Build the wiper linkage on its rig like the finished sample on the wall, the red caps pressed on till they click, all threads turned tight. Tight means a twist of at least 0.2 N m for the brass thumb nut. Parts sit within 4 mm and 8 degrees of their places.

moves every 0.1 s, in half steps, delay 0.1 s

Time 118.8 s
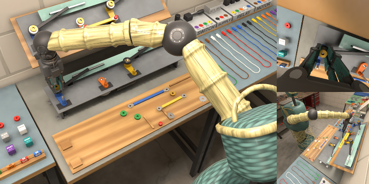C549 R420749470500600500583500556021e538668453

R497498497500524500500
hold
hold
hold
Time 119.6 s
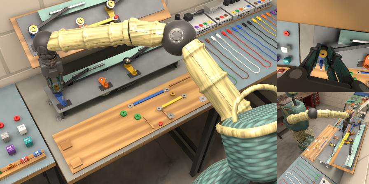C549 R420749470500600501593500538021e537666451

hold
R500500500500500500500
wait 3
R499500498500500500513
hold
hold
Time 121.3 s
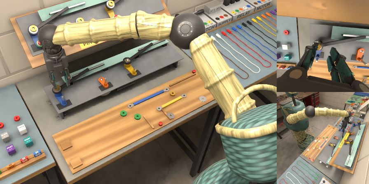C549 R428741471499600501593500536039e543659452

R610494512505500502500e604450528
R610496512504502500500e604454522
R611498514504502500500e602458518
R611500514505500502500e602464514
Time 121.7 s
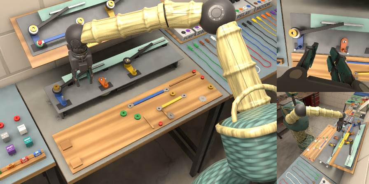C549 R452740474498600506594500535039e565648458

R611502514507502501500e603466509
R610502512507502501500e599470506
R609502513507502501500e600474504
R609502513507500501500e601478501
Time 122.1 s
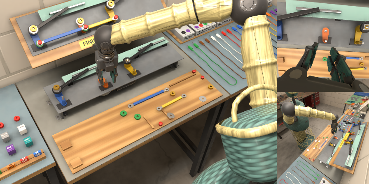C549 R479741477495599512594500534039e594639460

R611504514507502501500e601482497
R609506515507502501500e601484495
R609506513509502500500e602488492
R609506513509502500500e603494490
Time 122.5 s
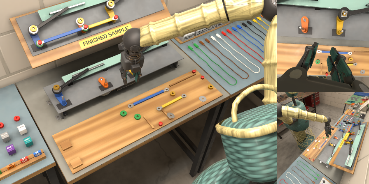C549 R500742480493598517594501533039e611636459

R609508513507502501500e606500488
R609510513507502501500e609506489
R609512513510502502500e608510487
R609514515510502502500e611516484
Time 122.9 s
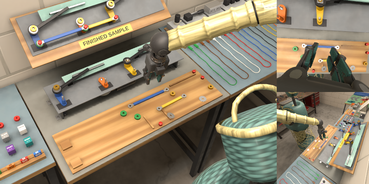C549 R524744482491597523595501532039e635636457

R609516515507502501500e610526482
R607518514506500499500e612534481
R608522516506502499500e613542479
R607526514507502501500e612550477
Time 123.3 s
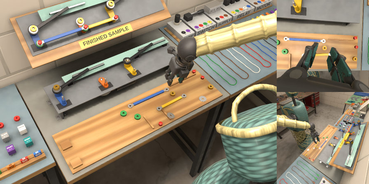C549 R551748486489595529595501532039e666645452

R602530514507502501500e608558476
R593534513506502499500e601568482
R568532511e587590499
R544526507504502498500e575618517
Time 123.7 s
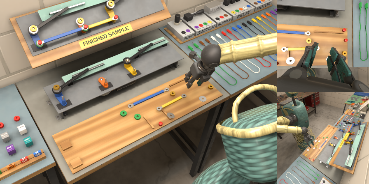C549 R569754487488594533595501531039e685656448

R536524506e567638523
R536526506e561644519
R536536506502500499500e551646510
R530546504e544642505
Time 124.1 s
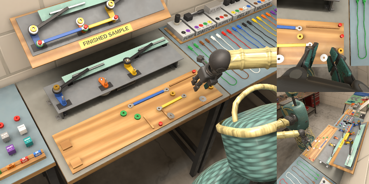C549 R577760488488593534595501531039e700685451

R521548502504502498500e526612504
R510540502e511564504
R502524499e503526503
R499506498500500500500e502508499
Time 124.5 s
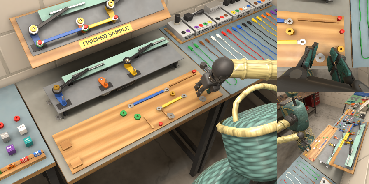C549 R581770489488593536595500530039e707711452

hold
hold
hold
hold
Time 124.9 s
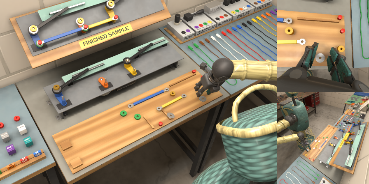C549 R581770489488593536595501530039e707711452

hold
hold
hold
R497500499
R496498500e499498503
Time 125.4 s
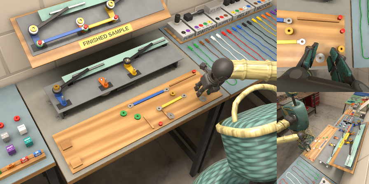C549 R581770489488593536595501530039e707711452

R496502502e497504503
R498506501e499510503
R500510500e496512502
R499508498e498512501
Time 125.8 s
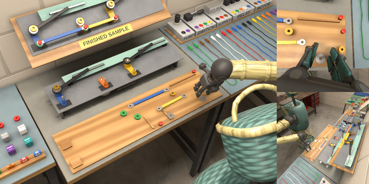C549 R580771489488593536595500530039e706711453

R499508498e498512501
R500508500e498510501
R500510500e498508501
R499510498e496508502
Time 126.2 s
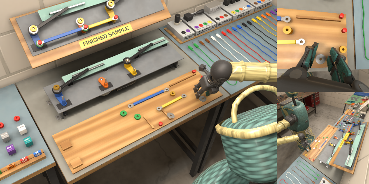C549 R581773489488593536595500530039e706714453

R499510498e496510502
R499508498e503512501
R499510498
R500510500
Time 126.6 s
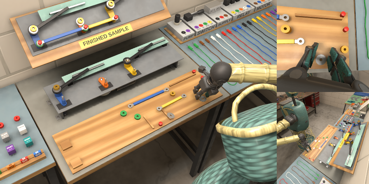C549 R580775489488593536595501530040e706716453

R499498498
hold
R500500500
hold
